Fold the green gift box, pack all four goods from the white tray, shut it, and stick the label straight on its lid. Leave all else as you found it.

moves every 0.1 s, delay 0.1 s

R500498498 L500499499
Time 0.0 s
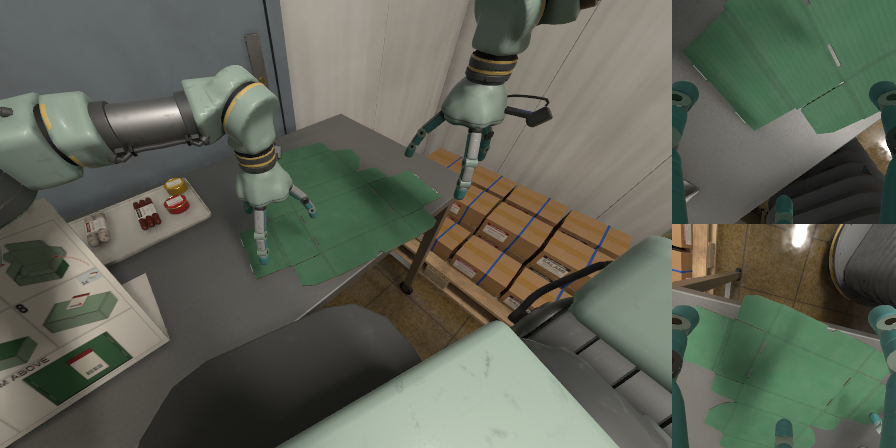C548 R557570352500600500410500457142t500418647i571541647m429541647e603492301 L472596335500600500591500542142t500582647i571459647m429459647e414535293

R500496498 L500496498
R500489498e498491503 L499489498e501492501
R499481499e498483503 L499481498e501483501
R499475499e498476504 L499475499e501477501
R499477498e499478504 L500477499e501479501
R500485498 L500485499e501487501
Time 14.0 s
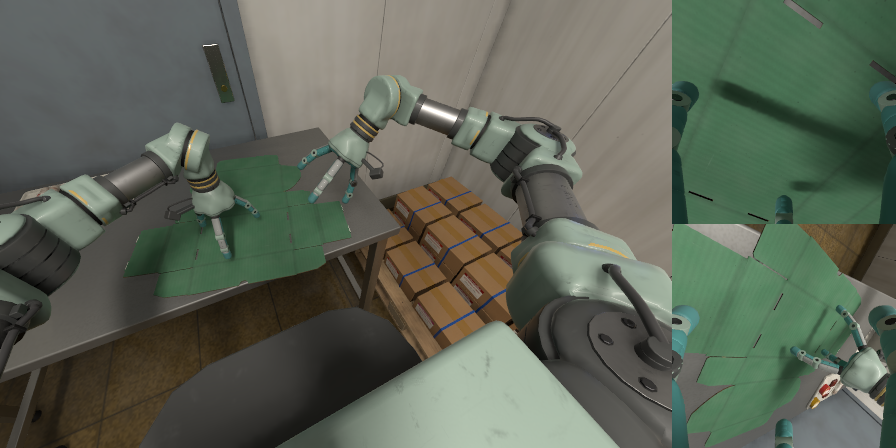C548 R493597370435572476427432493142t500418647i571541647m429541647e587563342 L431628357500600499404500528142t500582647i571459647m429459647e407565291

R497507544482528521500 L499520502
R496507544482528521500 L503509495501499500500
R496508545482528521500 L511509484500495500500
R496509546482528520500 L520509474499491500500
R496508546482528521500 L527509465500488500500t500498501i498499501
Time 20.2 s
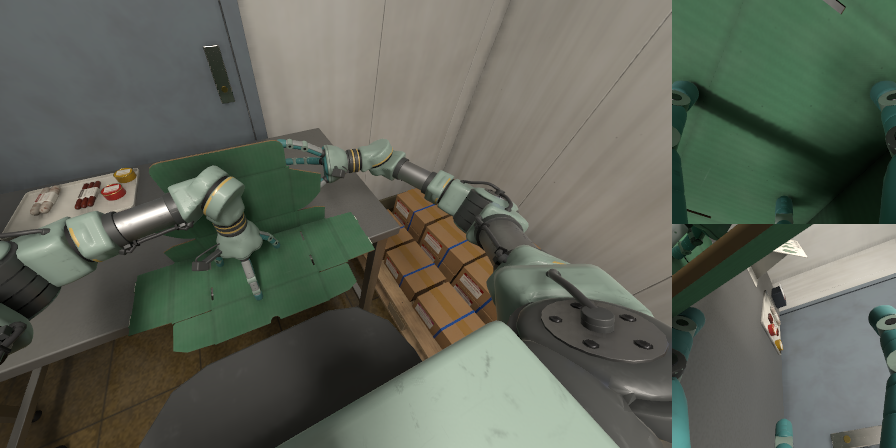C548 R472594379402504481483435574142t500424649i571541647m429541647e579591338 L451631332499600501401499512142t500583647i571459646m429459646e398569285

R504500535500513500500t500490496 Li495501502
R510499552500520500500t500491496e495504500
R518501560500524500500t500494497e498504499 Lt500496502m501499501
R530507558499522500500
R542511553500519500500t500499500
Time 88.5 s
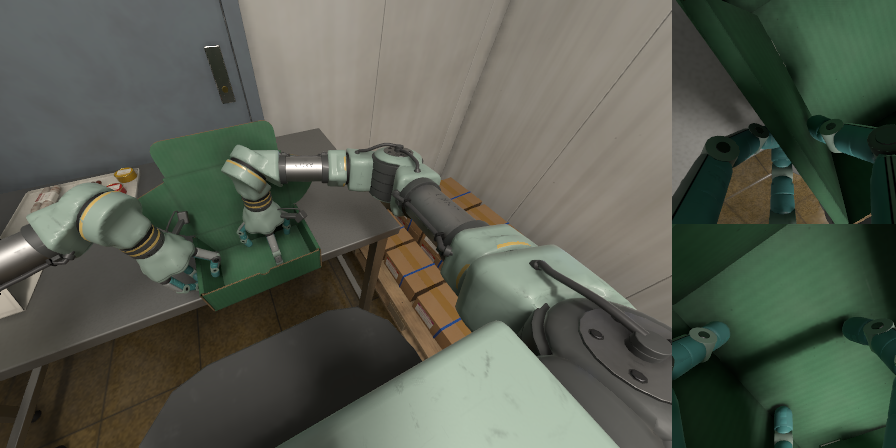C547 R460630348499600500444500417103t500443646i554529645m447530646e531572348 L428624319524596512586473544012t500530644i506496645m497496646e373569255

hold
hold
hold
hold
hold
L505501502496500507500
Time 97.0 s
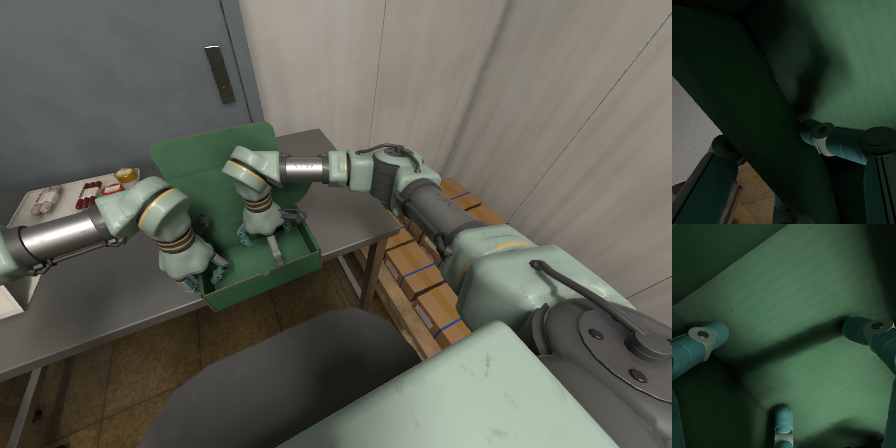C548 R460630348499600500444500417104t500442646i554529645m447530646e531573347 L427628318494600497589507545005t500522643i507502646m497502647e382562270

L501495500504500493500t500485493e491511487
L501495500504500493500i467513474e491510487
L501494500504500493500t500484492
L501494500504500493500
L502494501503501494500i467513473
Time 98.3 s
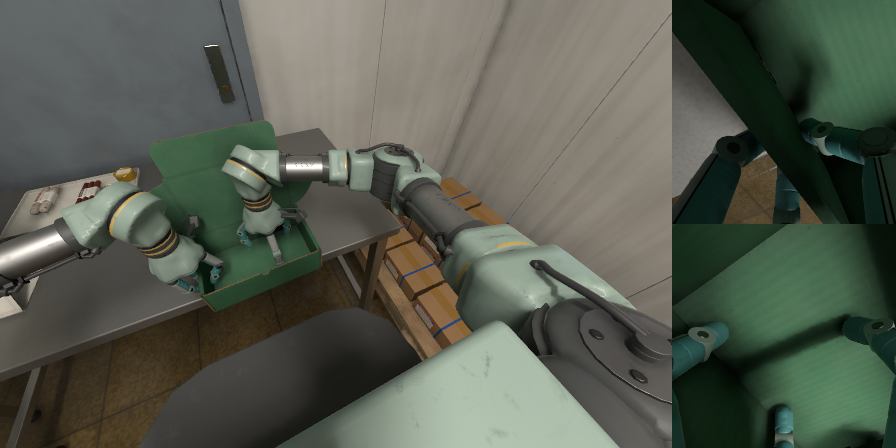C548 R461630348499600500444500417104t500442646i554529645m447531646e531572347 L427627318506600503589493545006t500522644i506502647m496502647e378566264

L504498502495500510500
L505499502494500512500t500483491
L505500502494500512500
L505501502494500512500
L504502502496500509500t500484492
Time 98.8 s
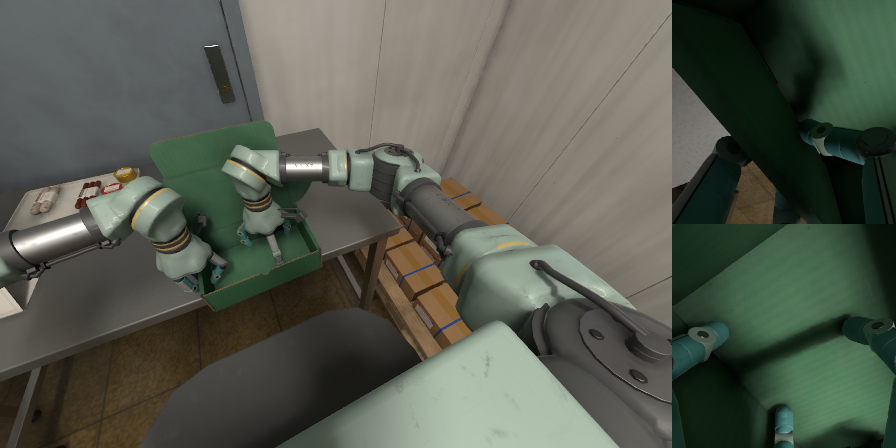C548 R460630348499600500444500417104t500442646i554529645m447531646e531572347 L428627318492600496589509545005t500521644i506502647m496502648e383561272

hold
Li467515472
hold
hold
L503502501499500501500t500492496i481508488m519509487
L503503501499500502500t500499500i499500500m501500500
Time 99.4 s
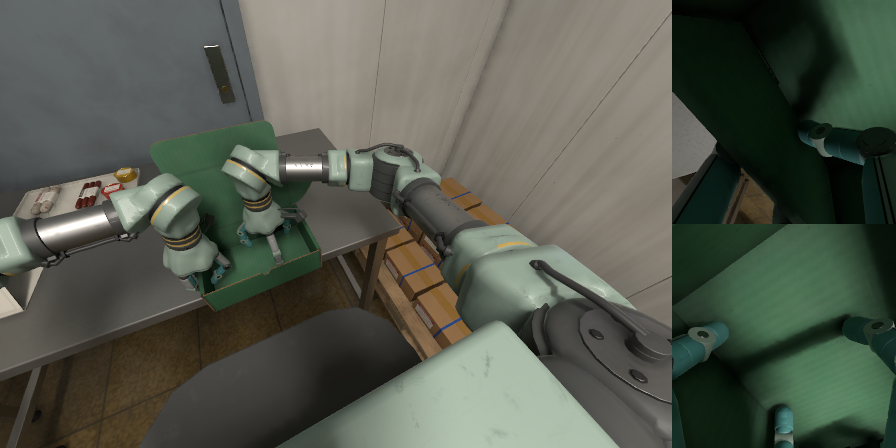C547 R460630348499600500444500417104t500442646i554529645m447530646e531572347 L428627319486599494588515545004t500520643i506501647m496501648e385559275

L504503502t500502500i501500500m499500500
Lt500503500i502500499m498500499
L503502501500500500500t500505501i503500499m498500499
L503501501500500498500t500509502i510496499m491496498
L502500501501500497500t500511502i520489498m481490497
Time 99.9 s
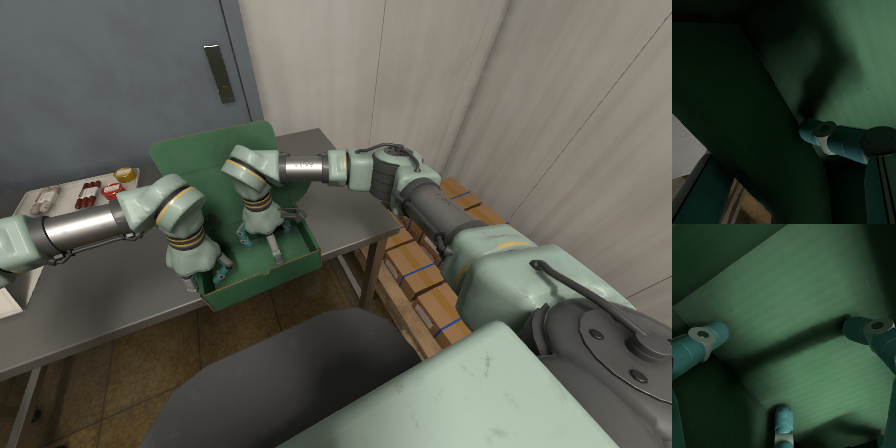C548 R460630348499600500444500417104t500442646i554529645m447531646e531572347 L428628319485599493588516545011t500525644i508497647m493497648e386560276

L502498501502500496500t500508502i520488498m478488496
L500496500503500494500t500503501i513491499m482490497
L500494499504500493500t500498501i502497501m496496501
L499491499505500491500t500496500i497501501m503500502
L499486499505500490500t500494501i496502501m505502502
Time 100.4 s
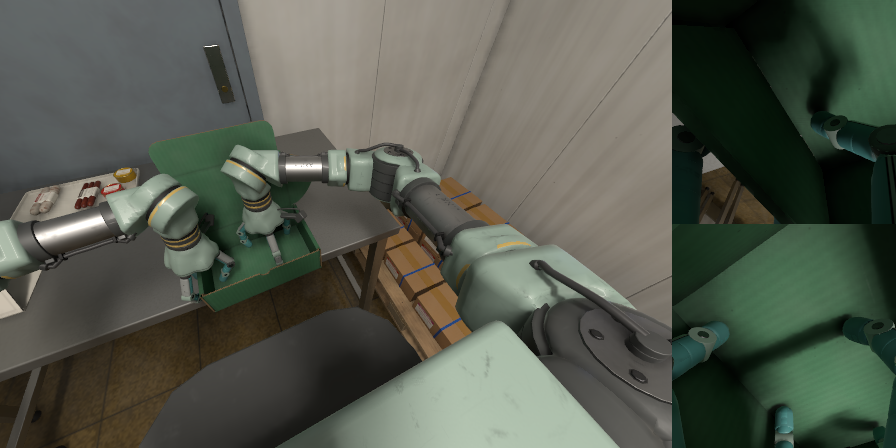C548 R460630348499600500445500417104t500442646i554529645m447531646e531572347 L429627319492600496589509545047t500532646i526485646m472485645e383561272

L499476499t500495500
L499466499
L500456500
L502451501
L508459504
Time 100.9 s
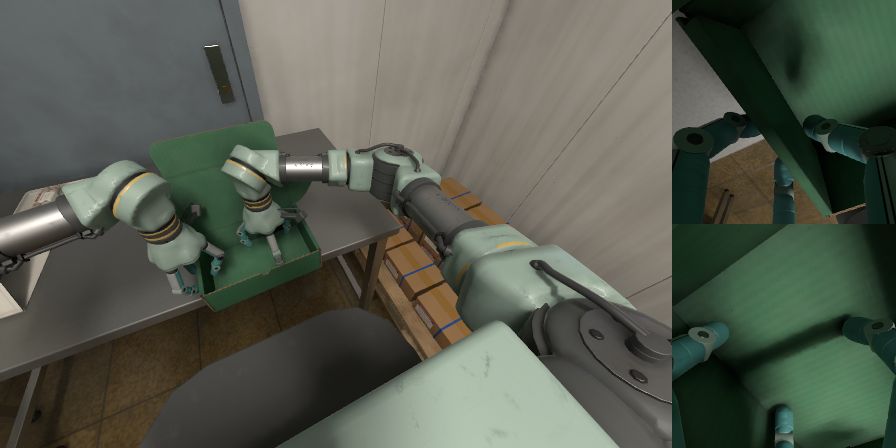C548 R460630348499600500445500417104t500442646i554529645m447531646e531572347 L429616319500600501589500545038t500527646i523487647m477486647e380555269

L515472507
L514492507
L510507505
L504516502
Re500508498 L501518500e501517501
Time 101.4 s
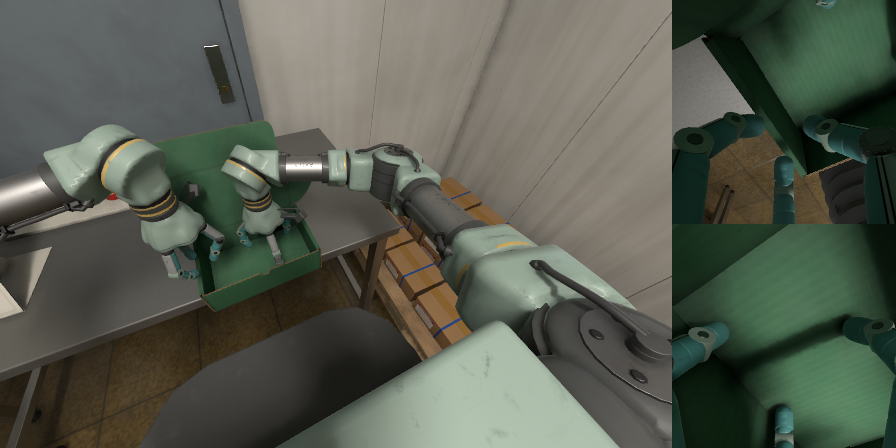C548 R460630348499600500445500417104t500442646i554529645m447531646e531572347 L432609321500600500589500545038t500527646i523487647m477486647e383552272

L500517500
L500520500
L500520500i500499501
L500520500
Li500498502m501499503
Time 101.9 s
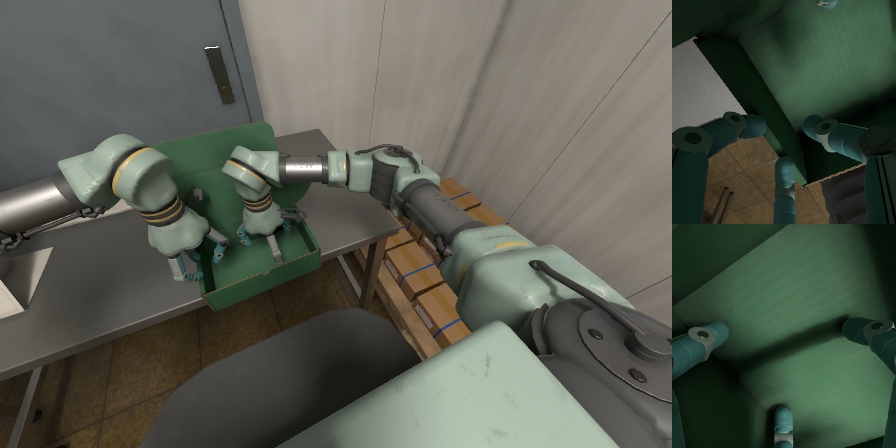C547 R460630349499600500445500417104t500442646i554529645m447530646e530573348 L432611322499600501589501545037t500527646i523488645m476487644e383554273

hold
Li500498503m501499504
hold
Li501498503m501499504
Li501498503m501499504
Li501498503m501499504
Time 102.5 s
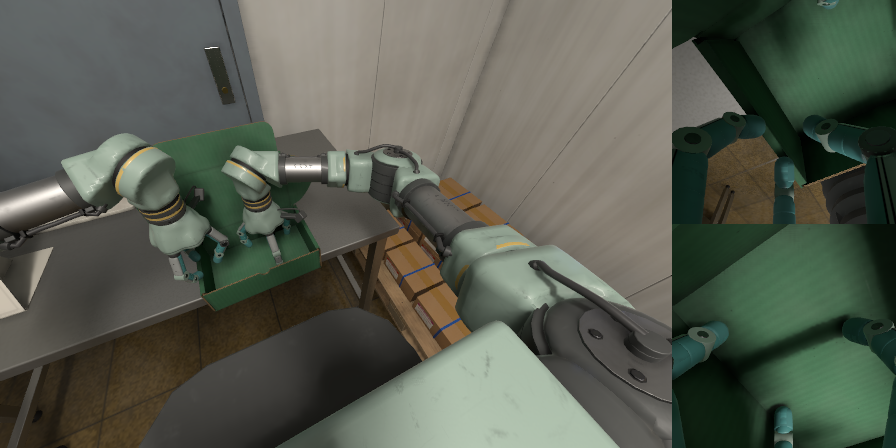C547 R460630349499600500445500417104t500442646i554529645m446530646e530573348 L432611322498600500589501545037t500527646i523487645m477487645e383554274

Li500498504
R503501498503501500500 L500510498t500510500i510492503m491493504
R505483495508500502500 L500492494t500518500i521486503m481487504
R506461491511500504500 L496480487501489496500t500524500i532480501m469481502
R507437487512500505500i500500501 L488474478503469493500t500524500i541476498m458477499
R513424485510501506500 L481474470505449490500i524487496m475487496
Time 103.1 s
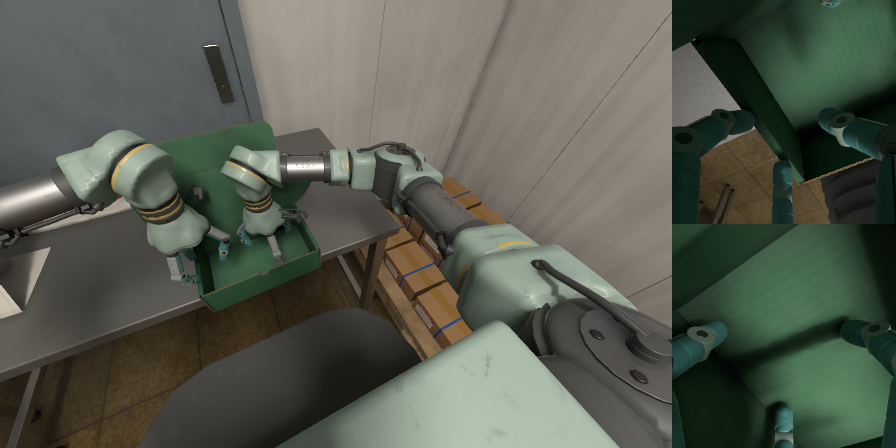C548 R462625346497600506445504417103t500441646i551529646m448530647e534567347 L433608319500600500587500549085t500548647i545472649m457473649e381552268

R524425486506504505500 L476479466505436489500i503499498m496499498
R540440494500508505500 L474486468505431489500i493506501m506504500
R558462506493512506500 L473489471504429488500m507505500e475527451
R572482515488516507500 L476493477501428489500i496503501
R580496521486520507500 L479497485497427489500
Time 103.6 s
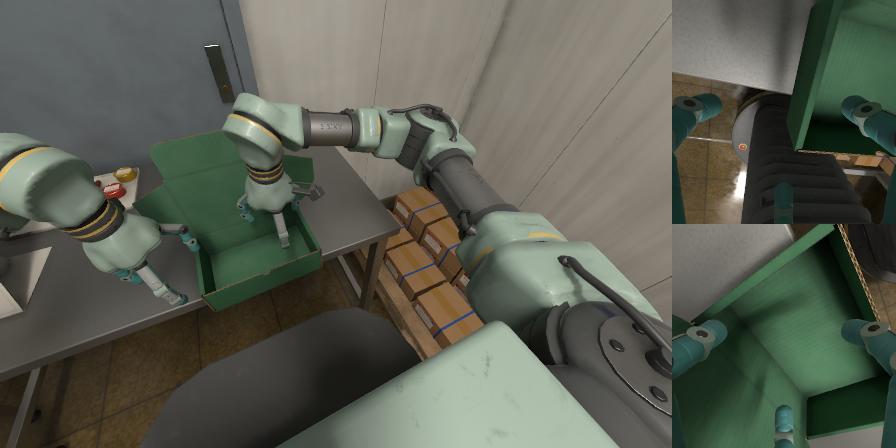C548 R474601345490599511437502422103t500441646i552530646m448530647e552557351 L424601308510599512519486597106t500560647i554469647m447469647e370561250

R579507526484525507500 L483501494493428490500
R573518534481531506500 L486504500490428490500
R556522533483530504500 L487506505488429489500
R535517524488521502500 L487508507487428488500
L487508507487429488500
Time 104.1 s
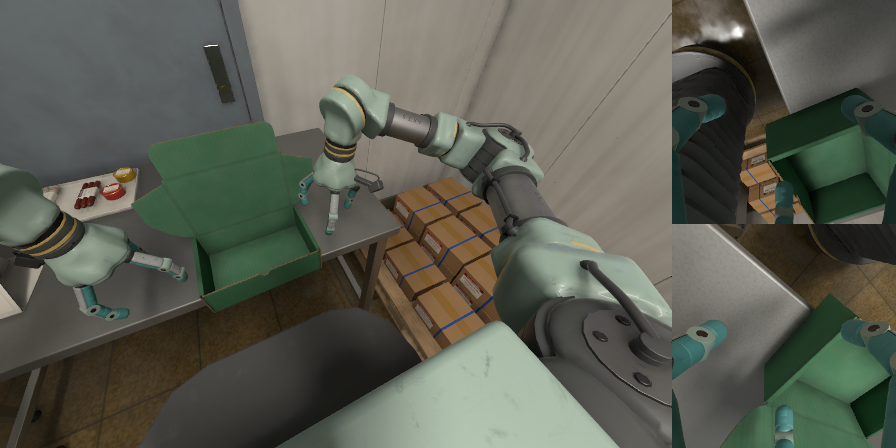C548 R501605356482598493415481451103t500441646i552530646m448530647e579566345 L416602306512598513429499570104t500560647i553470647m448470646e369568246

R504502502 L486508506487429489500e507524505
L486508506487429489500e506525502
L486508506487429489500e505520501
L489507505489440490500e503514499
L493504503493461494500
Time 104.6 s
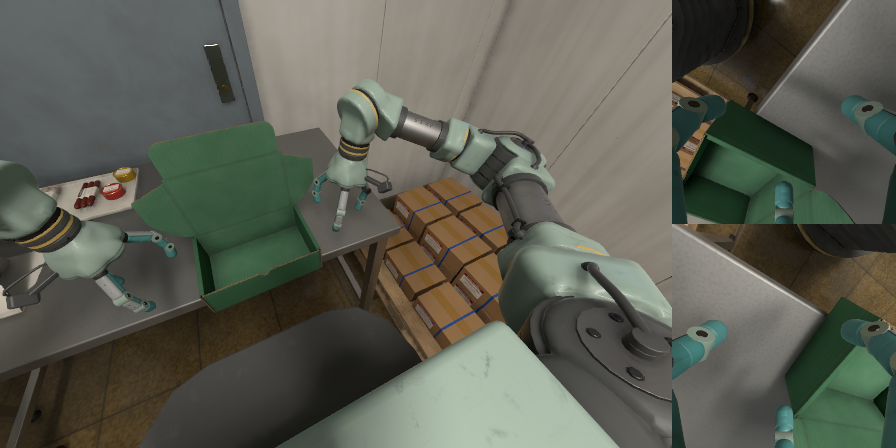C548 R504606357482598491412479456103t500441646i552530646m448530647e580567345 L411606309517598510404519480104t500560647i553470647m448470646e371576246

L497501501497481497500
hold
hold
hold
hold
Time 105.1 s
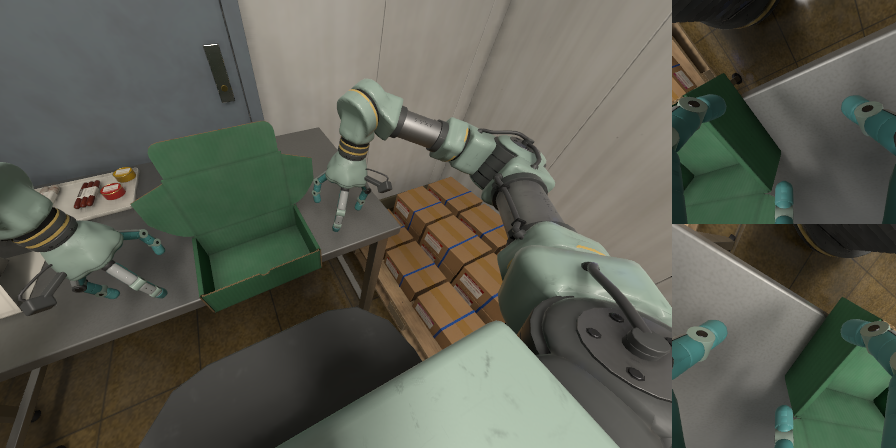C548 R504606357482598491412480456103t500441646i552530646m448530647e580567345 L410606310519598510413521456104t500560647i553470647m448470646e371577246

hold
R501499499 L500499498
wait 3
R493516501 L506515507
R485531503 L511531514
R477541500 L519541518
R475538495 L522538518500499500500
R477525491 L522524513
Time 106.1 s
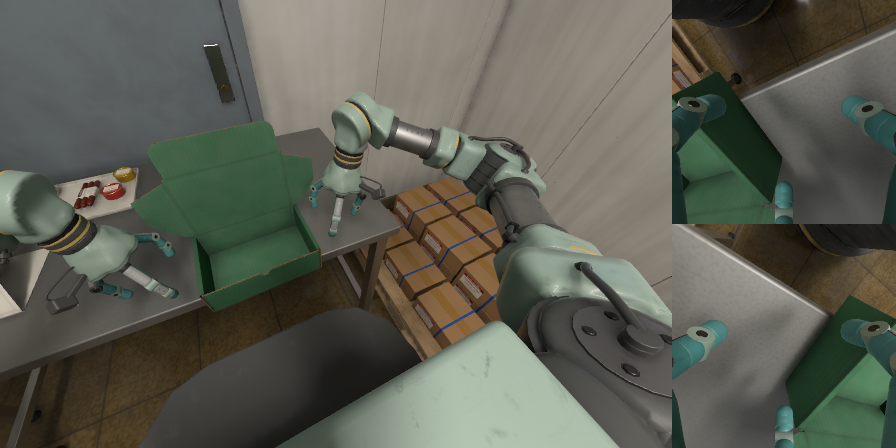C548 R499615358482598491413480456103t500441646i552530646m448530647e576573345 L413615314519598510413521456104t500560647i552470647m448470646e374583249

R482512489 L519512509
R485503490 L516503506
R487500492 L514500505
R491499494 L510499504
Ri500504500 Li499497499
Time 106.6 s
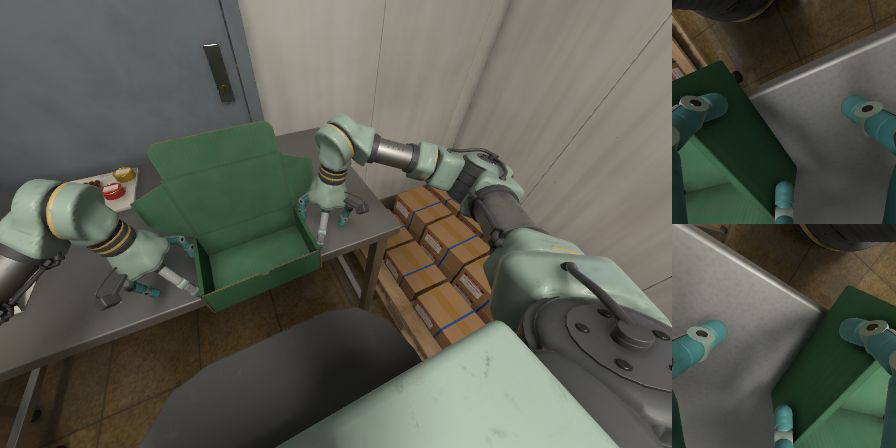C548 R493620355481598491412480456101t500441646i552525647m448527647e571576346 L419620317519598510413521455102t500560647i553474647m448473646e377586253

Ri500505500 Li500495499m500495500
Ri501506500 Lm499494500
Ri501507500m500506499 Li501492499m499493500
Ri501509500m499507499 Li501490500m499492500
Ri501510499m499508499 Li501489500m498491500
Ri501511499m499509499 L505500500i501488500m498491500
Ri501512499m498510499 Li500487500m498490500
R496499497i501513499m498511499 L505498500i500487499m499489499
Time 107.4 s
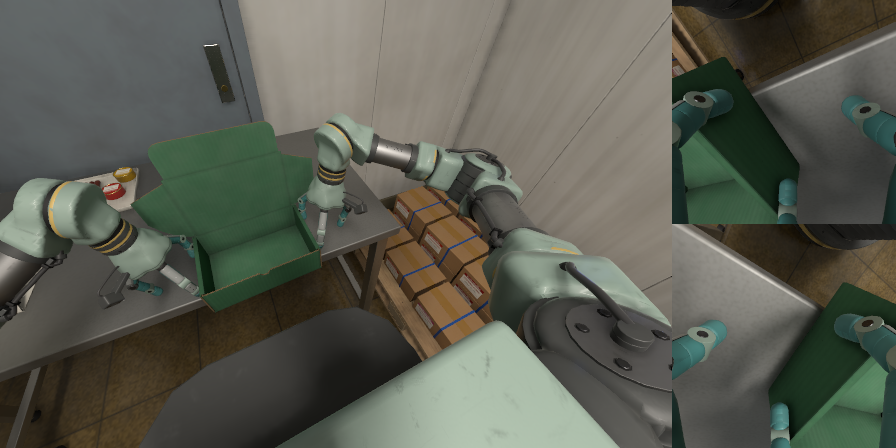C548 R492620355481598491412479457100t500440646i552523647m449525646e571576346 L420620318519598511413522455101t500560647i553477647m448475647e377586253

R496493496i501514499m498512499e493495501 L506493501i500486499m499489499e502490506
R495485496i501515499m498512499e492487501 L506485501i500485499m499488499e503482506
R495475496i501516499m499513499e492477501 L506475501i500484499m500488499e503473506
R495466495i501516499m499513499e492469502 L506466500i500483498m500487498e503467507
R495462495i501517499m499514499e492466503 L506462500i500483498e503465508
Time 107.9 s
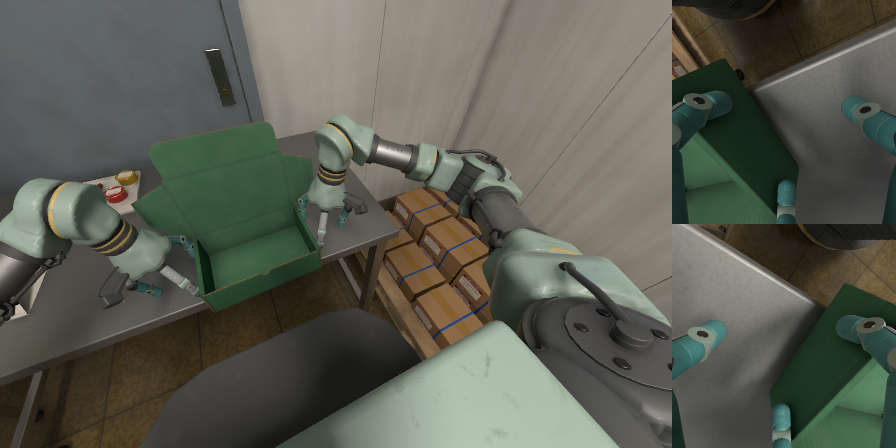C548 R493620355481598491412479457101t500441646i553525647m448527647e571576345 L420620317519598510413522455102t500560647i552475647m447473647e377586252

R495463495i500517498e492467503 L507463501i500482498m501487498e503466508
R494465495i500518498m499514498e492469503 L507465501i500482498e504468509
R494470495i500518497e492472502 L507470502i500481497m501487499e504471508
R494470494i500519497e491472502 L507471501i500480497e504472508
R494471494i500519497e491473502 L507471501m502487499e504472508
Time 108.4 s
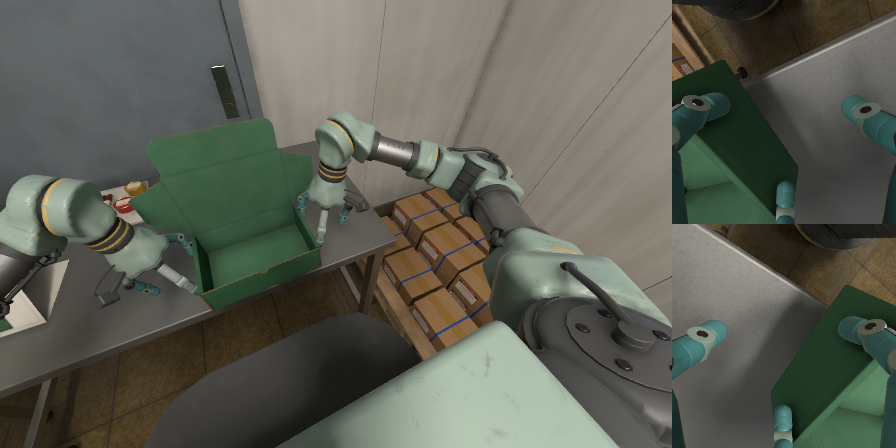C548 R493619355481598491412479457103t500441646i552527647m447529647e572575345 L419618317519598510413522455103t500560647i552473647m447471647e377585253

R493471494i500519497e491473502 L508472501i500480497m502487499e505473508
R493471494i500520497m501513498e491473502 L508471501i500480497m502487499e505472508
R493474494e491474501 L508474502i500480497e505474507
R493480494i500520497m501513499e491479501 L508480502i500479497m502486499e506479507
Ri500520497
